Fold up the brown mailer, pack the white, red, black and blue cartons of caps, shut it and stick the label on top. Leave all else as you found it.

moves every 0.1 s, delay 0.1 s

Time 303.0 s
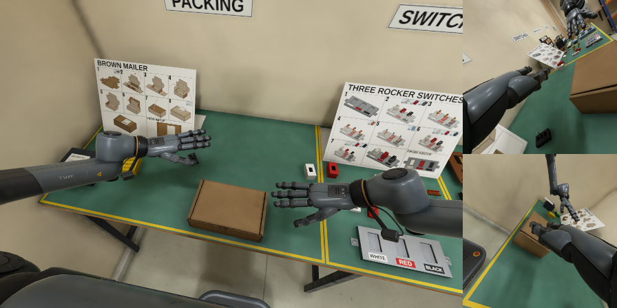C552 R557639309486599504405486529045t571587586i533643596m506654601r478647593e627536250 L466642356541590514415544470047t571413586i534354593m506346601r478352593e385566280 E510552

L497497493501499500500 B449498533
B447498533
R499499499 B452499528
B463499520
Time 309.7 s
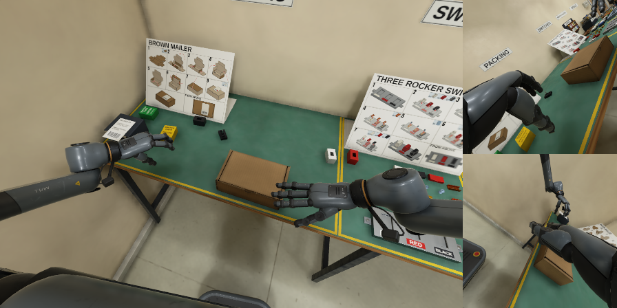C551 R557638310487599504405486529045t571587586i533643596m506654601r478647593e628536252 L440642365539585536430553451066t517497625i527416625m506413625r487460567e381571264 E510552

L452503513505484497500i499512500m500512500
L452502513506484497500i499511500m500513500
L452502513506484498500i499506500m500511500
L453502514505484498500t500501500i500504500m500506500
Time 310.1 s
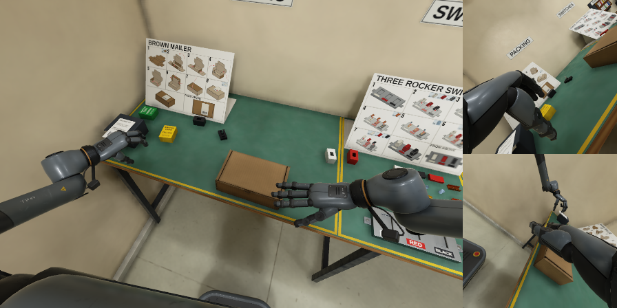C552 R557638309486599504405486529045t571587586i533643596m506654601r478647593e628536251 L421643371533581549443559442064t517508623i526429625m506426625r487460567e382576259 E510552

L454503514505484497500t500494501m500501499
L453503514505484497500t500489502i500504499m500501499r500500498
L453503514505484498500t500494500i500501500m500501500r500500499
L453502514506483498500t500493499r500500501
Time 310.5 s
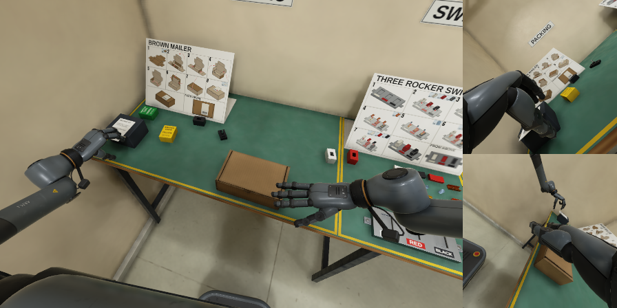C552 R557638309486599504405486529045t571587586i533643596m506654601r478647593e627536251 L400644378523575561461565435054t517503624i525433625m506432624r487460566e385584256 E510552

L457502513505485498500t500492499r500500501
L474501508503491499500t500489500
L492500503t500487500
L500500500501499500500t500486500
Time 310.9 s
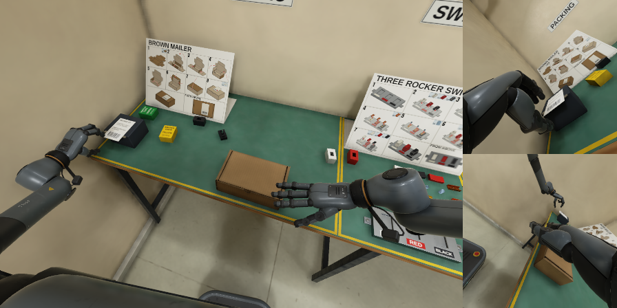C552 R557638309487599504405486529045t571587586i533643596m506654601r478647593e628536251 L383644383513571570476570433044t517493624i525433625m506433625r487460567e389591257 E510552

Lt500486500
Lt500498500m500501500
Lt500496499i500502499m500503499r500500499
Lt500496500i500499500m500500499r500501500
